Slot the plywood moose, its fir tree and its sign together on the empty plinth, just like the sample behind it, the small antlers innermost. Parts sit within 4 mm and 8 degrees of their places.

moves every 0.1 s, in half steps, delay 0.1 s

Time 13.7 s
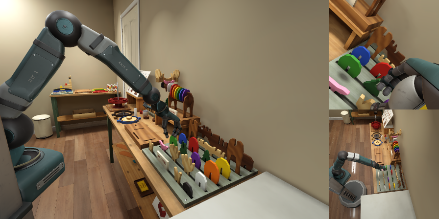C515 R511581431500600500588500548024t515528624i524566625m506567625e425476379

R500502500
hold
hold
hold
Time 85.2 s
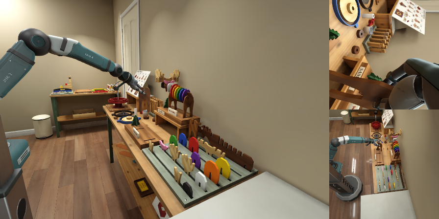C515 R468543508576565505493500600004t515536624i523555626m507555626e376481413

B492499506
B484499510
B475499512
B467499512
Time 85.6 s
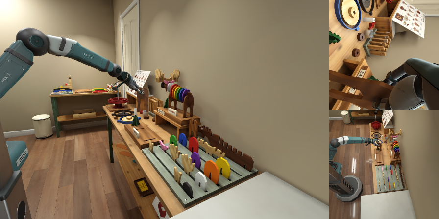C515 R465543507576565508489500599004t515536624i523555626m507555626e377481408

B460499513
B453499516
B447499520
R498500500 B443499523
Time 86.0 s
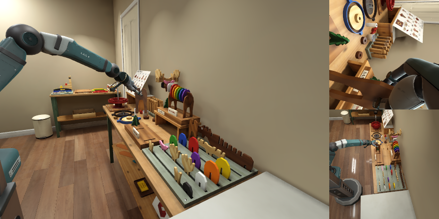C515 R464543496575565513483500598004t515536624i523555626m507555626e383481392

B438499526
B435499528
B432499530
B431499532
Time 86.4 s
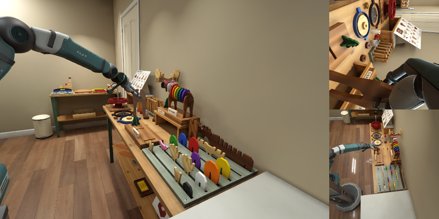C515 R463543481573565520473500596004t515536624i523555626m507555626e393481369

B431498533
B431498534
B432499532
B435499530
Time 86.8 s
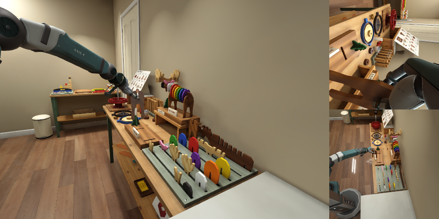C515 R464543465571565528464500593004t515536624i523555626m507555626e406481347

B439499531
B444499529
B449499526
B454499523
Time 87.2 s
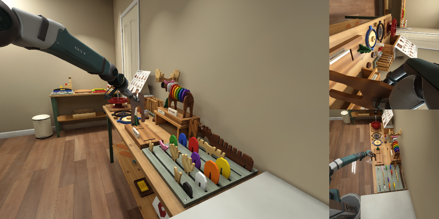C515 R466543452568565534455500590004t515536624i523555626m507555626e418481329

B461499520
B469500516
R499500502 B476500511
B484500508
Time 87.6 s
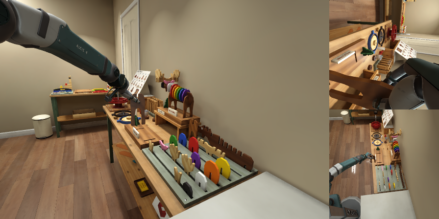C515 R468543444566565537451500587004t515536624i523555626m507555626e426481319

B492500506
hold
hold
hold
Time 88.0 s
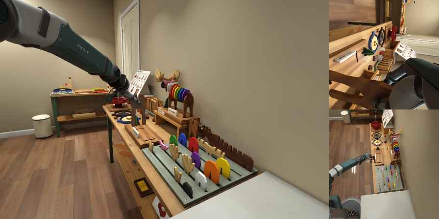C515 R468543443566565538451500587004t515536624i523555626m507555626e427481318

hold
hold
R506516520501500498500 B500500500
R515536544
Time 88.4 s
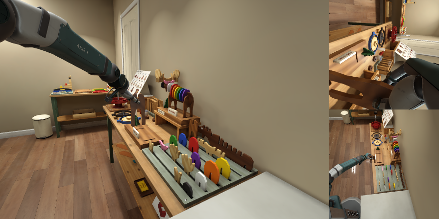C515 R468544445566564538450500587004t515536624i523555626m507555626e427482320

R521554565502500497500
R523560573505500496500
R524564576505500496500
R524568576505498496500
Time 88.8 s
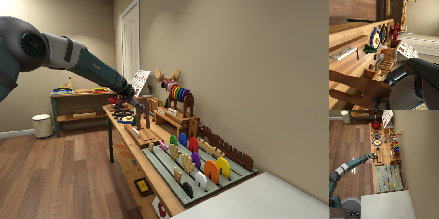C515 R473557460567563539450499587004t515536624i523555626m507555626e431497334

R523572570
R517572560504500498500
R511568540504498498500
R505556519
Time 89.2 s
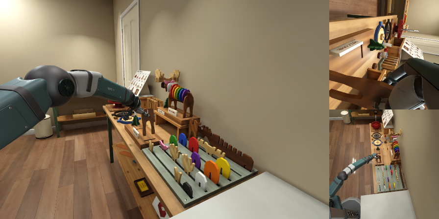C515 R478572473568561541450499586004t515536624i523555626m507555626e435516345

R500530507
R499508502
hold
R498500499
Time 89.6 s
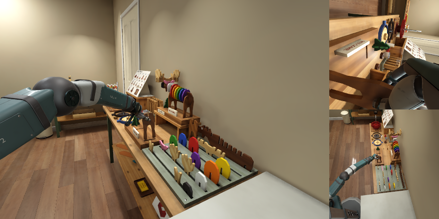C515 R478576474569560541449499586004t515536624i523555626m507555626e435519346

hold
R497504501
R498508499499498497500
R500510500
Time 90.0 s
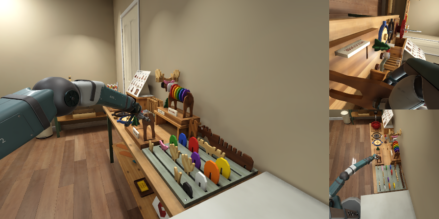C515 R478577474569560541449499586004t515536624i523555626m507555626e435520346

R500512500500500500500
R500514500
R500516500
R500514500
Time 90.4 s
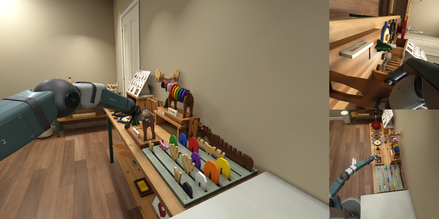C515 R478580474569560541449499586004t515536624i523555626m507555626e435521347

R500512500
R500512500
R500510500
R498506499
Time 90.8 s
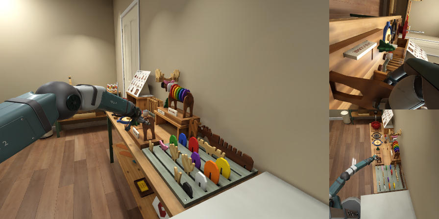C515 R478583474569559542449499586004t515536624i523555626m507555626e435523347

Rt501510497i500495498m499493497
hold
R500504500
hold
R503504499
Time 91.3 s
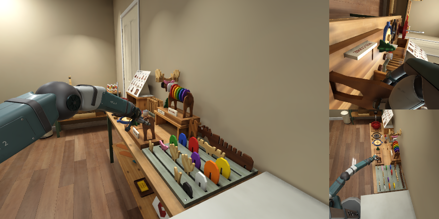C515 R478583474569559542449499586004t515535624i525555625m507555626e435522347

R505504499
R508504498
R508502498500502500500
R505502499
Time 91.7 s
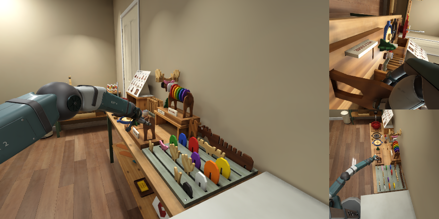C515 R479583473569559541450499586004t515535624i525555625m507555626e436523347

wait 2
Rt502508498i499496499m499496498
Rt501503499i500499499m500499499
Rt500499500i500501500m500501500
Rt500497500i500503500m500503500
Rt500495500i500505500m500505500
hold
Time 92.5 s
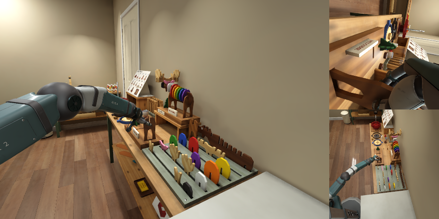C515 R479583473569559541450499586009t515533624i525557626m506557626e436523347

R500498500500500500500t500499500i500504500m500505500
Rt500501500i499502500m500503500
Rt500502500m500501500
hold
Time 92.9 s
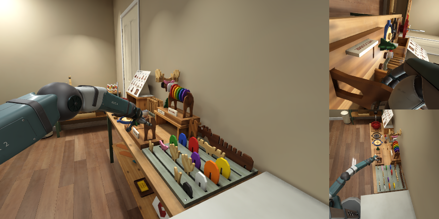C515 R479583473569559541450499586015t515532624i524561625m506562626e436523347

R500500500
hold
R500496500
R500480500
R500462500t500495500i500505500m500505500
R500442500
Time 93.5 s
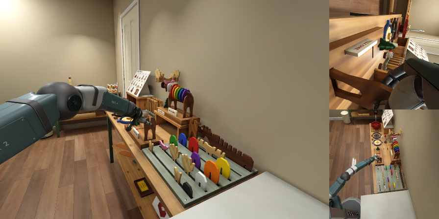C515 R479580473569559541450499586015t515532624i524562625m506562626e436521346

R498430496
R492436474498500503500
R485448451497502505500
R480472434496502507500
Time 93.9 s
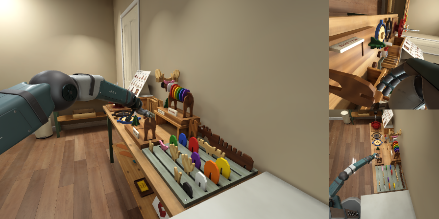C515 R478567470569561540450499587024t515527624i524566625m506567626e434509341

R476496424494502506500
R477510430494502506500
R483512443494502506500
R492508467
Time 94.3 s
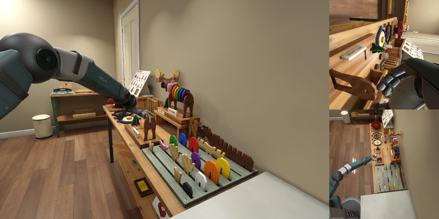C515 R473566455567565537451500587024t515527624i524566625m506567626e431495332

R499504490
hold
hold
hold
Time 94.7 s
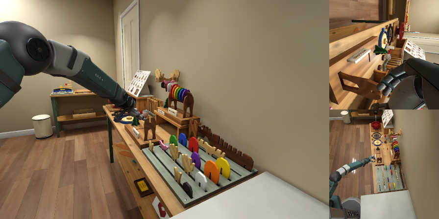C515 R472567452566566536452501588024t515527624i524566625m506567626e431494331

hold
B503500504
B513500515
R497500501 B528501531
R492500505500500500500 B541502547
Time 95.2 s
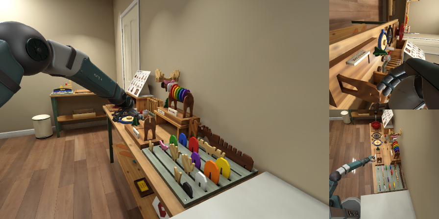C515 R465567455565566538449500586024t515527624i524566625m506567626e423494335

R493500503 B551503557
R498500499 B557503563
B559503565
B557503564
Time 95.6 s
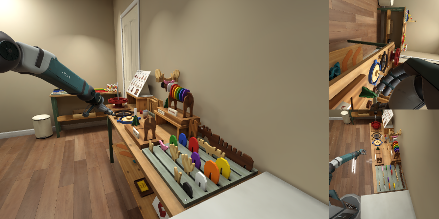C515 R410567473557566549435500576024t515527624i524566625m506567626e390494348

B551503559
B542502548
B531501533
R504498499 B517501518
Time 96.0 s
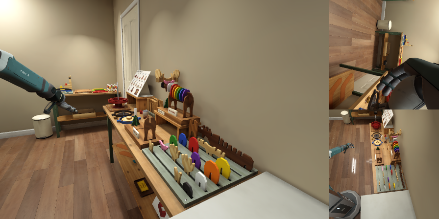C515 R358567480548566558423500564024t515527624i524566625m506567626e362494353

B505501505
R506498498 B503501496
B507501491
B512500487
